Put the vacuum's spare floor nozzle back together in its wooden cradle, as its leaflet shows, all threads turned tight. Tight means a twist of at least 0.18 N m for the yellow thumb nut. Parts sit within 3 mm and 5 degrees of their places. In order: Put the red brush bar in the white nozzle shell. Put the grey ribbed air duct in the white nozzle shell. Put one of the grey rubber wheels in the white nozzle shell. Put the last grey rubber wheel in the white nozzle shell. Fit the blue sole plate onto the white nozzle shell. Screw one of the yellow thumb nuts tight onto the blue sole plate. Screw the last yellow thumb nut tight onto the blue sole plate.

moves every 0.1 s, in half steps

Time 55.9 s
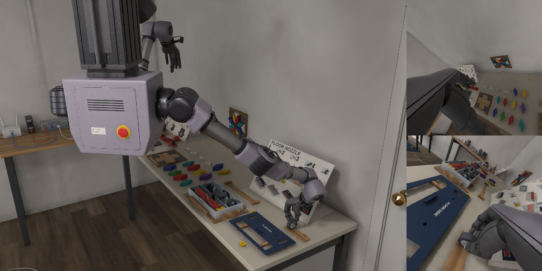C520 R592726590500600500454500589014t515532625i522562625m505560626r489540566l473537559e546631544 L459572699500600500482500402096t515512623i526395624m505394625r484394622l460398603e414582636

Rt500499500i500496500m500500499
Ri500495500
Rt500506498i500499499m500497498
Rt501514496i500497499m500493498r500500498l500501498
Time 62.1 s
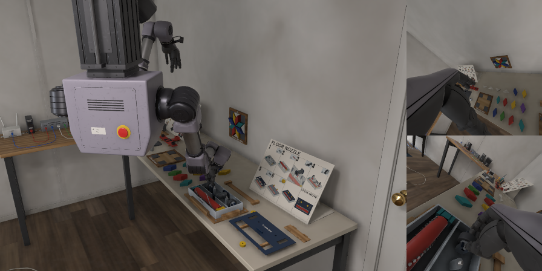C520 R501722678501600501450499587011t515533625i522559624m505558625r488543555l472540551e489651585 L459572699500600500482500402096t515512623i526395624m505394625r484394622l460398603e414582636

R500484498
R500470500
R498464500498500498500
R497468506487500493500
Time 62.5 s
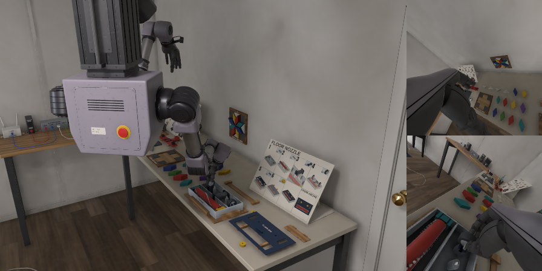C520 R501717677501600500450500587011t515533625i522559624m505558625r488543555l472540551e488652584 L459572699500600500481500402096t515512623i526395624m505394625r484394622l460398603e414582636

R493478513477500488500
R492486519470500483500
R490492517468500481500
R491496513470500485500
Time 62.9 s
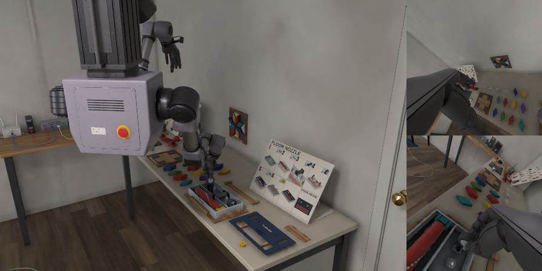C520 R501714679510598484451519585011t515533625i522559624m505558625r488543555l472540551e484645595 L459572699500600500482500402096t515512623i526395624m505394625r484394622l460398603e414582636

R495496511479500488500
R496498504487500493500
hold
hold
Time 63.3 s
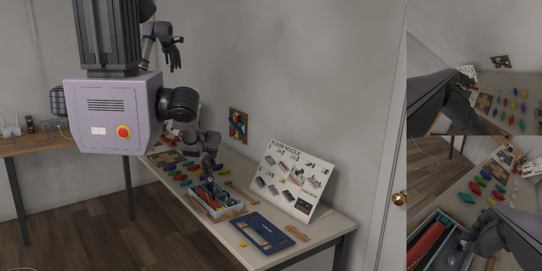C520 R500713681517594471453534582011t515533625i522560624m505558625r488543555l472540551e483639602 L459572699500600500482500402096t515512623i526395624m505394625r484394622l460398603e414582636

R500500500500500498500
hold
hold
hold
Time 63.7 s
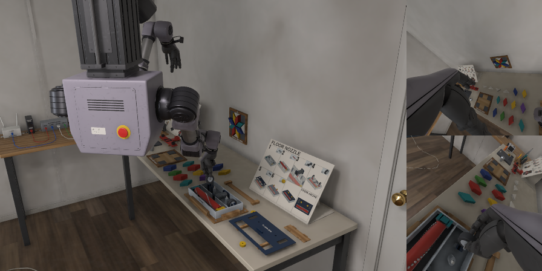C520 R500713681518594471454534582011t515533625i522560624m505558625r488543555l472540551e482639602 L459572699500600500482500402096t515512623i526395624m505394625r484394622l460398603e414582636

R500504502498496500500
R500506502494492501500
R500504504494492501500
R500502502496494500500t502518494i500495499
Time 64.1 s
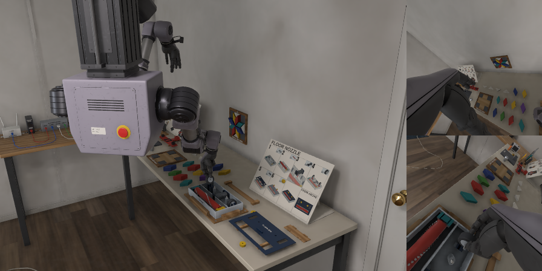C520 R500714681519593469450537579011t515533625i522560624m505558625r488543555l472540551e483635606 L459572699500600500482500402096t515512623i526395624m505394625r484394622l460398603e414582636

R500506500
R500510500
R500512500
R500512500
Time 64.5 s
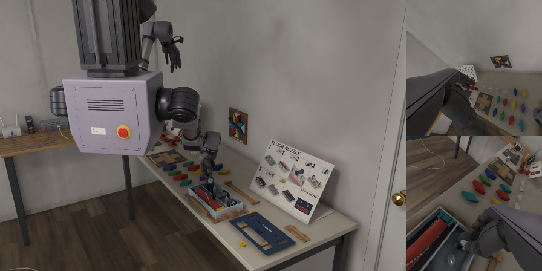C520 R500715681519593468449537578011t516533624i522560625m505558625r488543555l472540551e484634607 L459572699500600500482500402096t515512623i526395624m505394625r484394622l460398603e414582636

R500508502502500502500
R500504502508500503500
R504506496519500510500
R506510485528500515500
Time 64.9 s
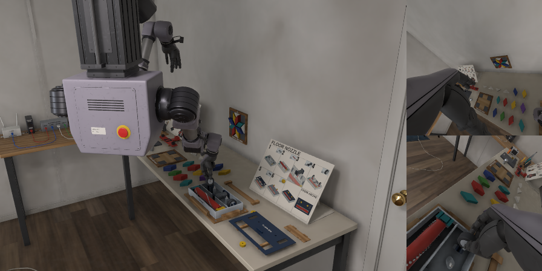C520 R500717681516595474448530580011t516533624i522560625m505558625r488543555l472540551e484637604 L459572699500600500481500402096t515512623i526395624m505394625r484394622l460398603e414582636

R510514479532500519500
R508518479532500519500
R506522485526500513500
R505520491515500508500
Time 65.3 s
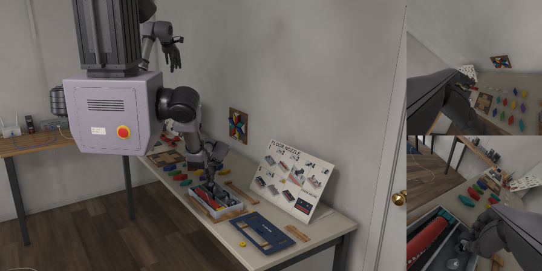C520 R501720678505600493446509583011t516533624i522560625m505558625r488543555l472540551e488648590 L459572699500600500481500402096t515512623i526395624m505394625r484394622l460398603e414582636

R502514498506500503500
R502510500
hold
hold
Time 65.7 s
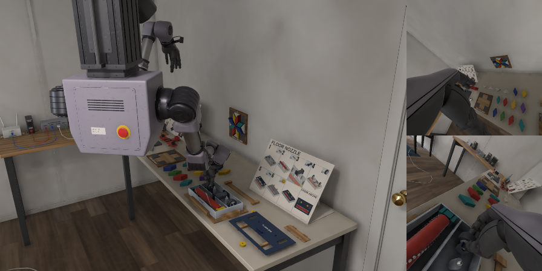C520 R501722678503600497445504584011t516533624i522560625m505558625r488543555l472540551e489649589 L459572699500600500482500402096t515512623i526395624m505394625r484394622l460398603e414582636

hold
Rt501516495m500488494
hold
hold
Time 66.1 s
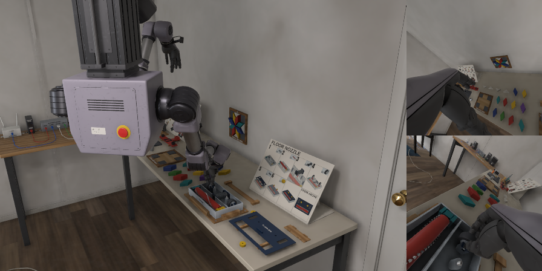C520 R501722678503600497445504584011t516533624i522560625m505558625r488543555l472540551e489649589 L459572699500600500482500402096t515512623i526395624m505394625r484394622l460398603e414582636

R502500502
hold
hold
hold
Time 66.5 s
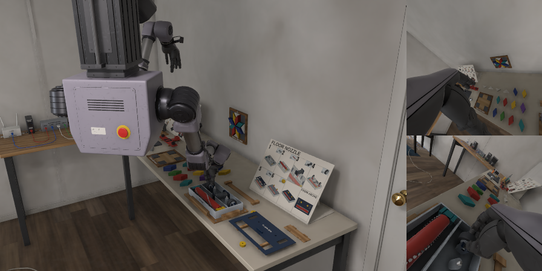C520 R501722678503600497445504584011t516533624i522560625m505558625r488543555l472540551e489649589 L459572699500600500481500402096t515512623i526395624m505394625r484394622l460398603e414582636

Rt500508498i500497499m500494497
Rt500499500i500499500m500499500
Ri500501500m500501500
hold
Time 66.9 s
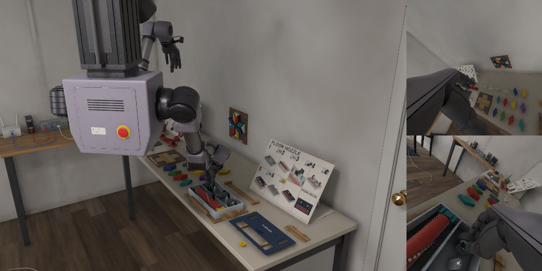C520 R502722678503600497445504584014t516531625i522561625m505559625r488543555l472540551e489649589 L459572699500600500481500402096t515512623i526395624m505394625r484394622l460398603e414582636

Rt500500499i500502500m500501500
Ri500502500m500501500
Rt500496500i500504500m500504500
hold
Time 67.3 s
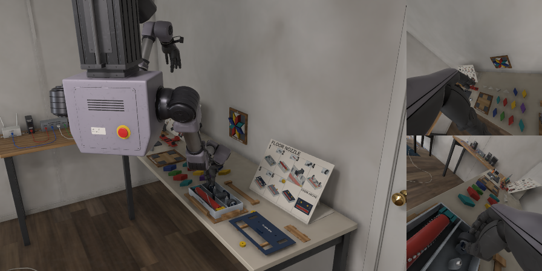C520 R502722678503600497446504584019t515529624i522564625m505562625r488543555l472540551e489649589 L459572699500600500482500402096t515512623i526395624m505394625r484394622l460398603e414582636

Rt500497500i500502500r500500501
Rt500499500m500502500r500498505l500499504
R500492500t500501500r500499505l501497505
R500476500r500499505l501498506
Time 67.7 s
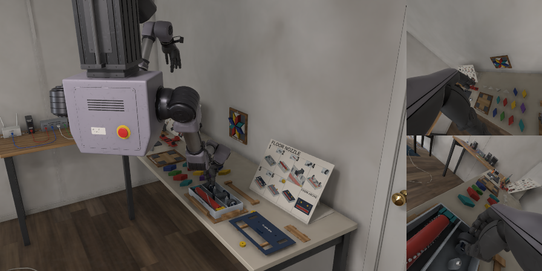C520 R502721678503600497445504584022t515528624i522565625m505565625r488542560l473538555e489649589 L459572699500600500482500402096t515512623i526395624m505394625r484394622l460398603e414582636

R500462500m500501500r500499505l500499504
R500458500r500499505l500500503
R500466500r500499504l500500502
hold
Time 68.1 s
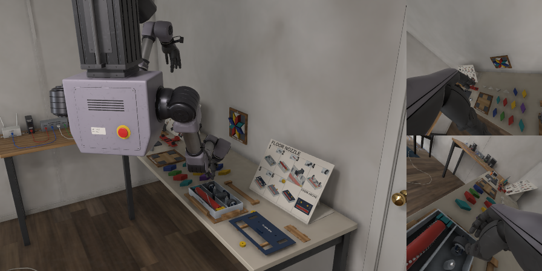C520 R502714678503600497446504584022t516528624i522565625m505565625r489541565l473538558e488650587 L459572699500600500481500402096t515512623i526395624m505394625r484394622l460398603e414582636

Rl500500501
hold
hold
B497502500
B486508500
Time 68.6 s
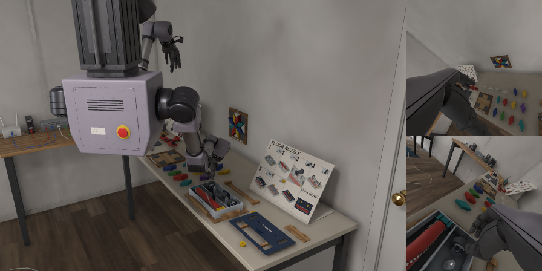C520 R502714678503600497446504584022t516528624i522565625m505565625r489540566l473538559e488650586 L459571699500600500482500402096t515512623i526395624m505394625r484394622l460398603e414582636

R498500498 B471515500
B459521500
B455524500
R500500500 B458522500
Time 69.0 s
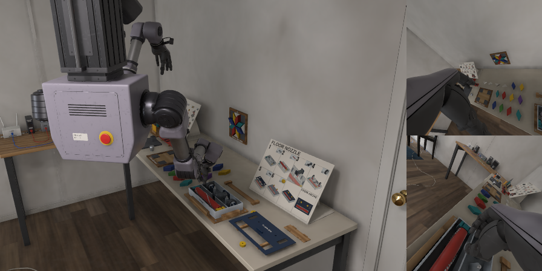C520 R491714665503600497445504584022t516528624i522565625m505565625r489540566l473538559e478650573 L449572686500600500481500402096t515512623i526395624m505394625r484394622l460398603e404582623

B468517500
B483509500
hold
hold
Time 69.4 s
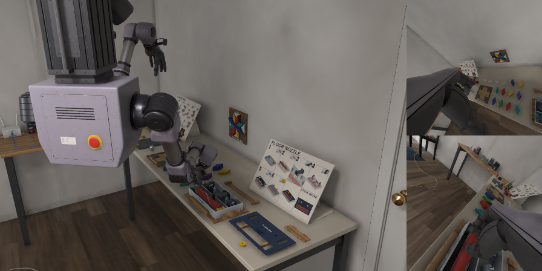C520 R485714657503600498446504584022t516528624i522565625m505565625r489540566l473538559e471650565 L442572678500600500482500402096t515512623i526395624m505394625r484394622l460398603e397583615

hold
hold
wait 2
Rt499498500i500504501m500499499
Rt499488502i501515503m500488490
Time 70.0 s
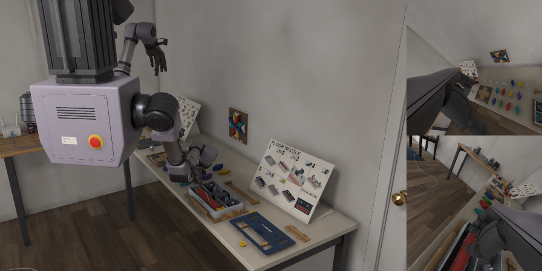C520 R485714657503600497446504584023t515528625i522567626m505565625r489540566l473538559e472650566 L443572679500600500482500402096t515512623i526395624m505394625r484394622l460398603e398582616

Rt499473502i502528502m500479473
Rt500467500i503532499m500481462
Rt501471496i503525496m500492463
Rm500497478
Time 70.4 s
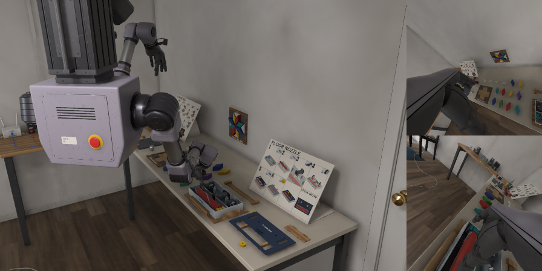C520 R485714657503600497446504584065t515493624i526602626m505544582r489540566l473538559e472650566 L443572679500600500482500402096t515512623i526395624m505394625r484394622l460398603e397582616

hold
Rt500497499i500502500m500499495
hold
Rm500501497
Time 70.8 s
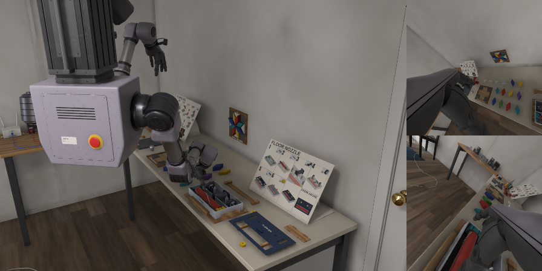C520 R485714657503600497446504584072t515488623i526605625m505543575r489540566l473538559e472650566 L443572679500600500482500402096t515512623i526395624m505394625r484394622l460398603e397582616

hold
hold
R518496480500514500500t500508502i500494501
R538492456502528502500t500512502i499491501
R557494432502544502500t500514501i499489500
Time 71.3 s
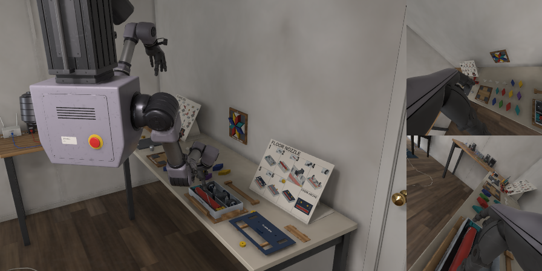C520 R489713653503600498454503589063t515494624i525599626m505544574r489540566l473538559e473653560 L443572679500600500481500402096t515512623i526395624m505394625r484394622l460398603e397582616

R566496421502556502500t500512497i499490500
R572498416504560502500t500510493i499490495
R573500414504560500500t500510488i499490490
R575500414502560500500t500510486i499490486
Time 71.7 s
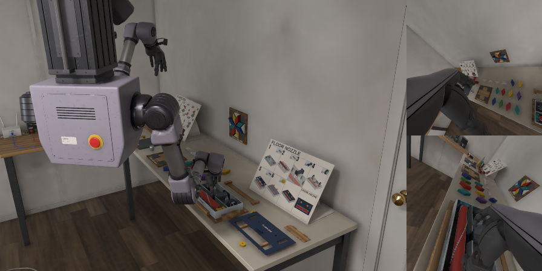C520 R503712637501600499493501600040t515509618i524585621m505544574r489540566l473538559e477660538 L443572679500600500481500402096t515512623i526395624m505394625r484394622l460398603e397582616

R574502416502560500500t500510490i499490488
R574504416504558500500t500510495i499490494
R573506414504558500500t500510499i499490498
R573506414504558498500t500506500i500495500
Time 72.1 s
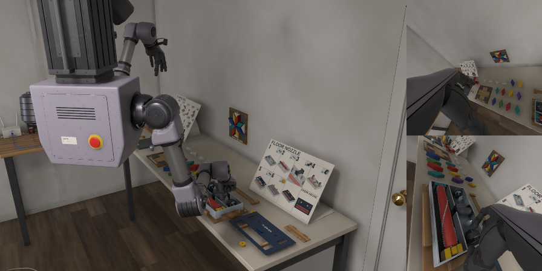C520 R519712619501600501535499594021t516521609i523572610m505544574r489540566l473538559e483661519 L443572679500600500481500402096t515512623i526395624m505394625r484394622l460398603e397582616

R573508414502558498500i500495500
R572510416502556498500i500496500
R574512416502556498500
R572514416502556498500t500501500
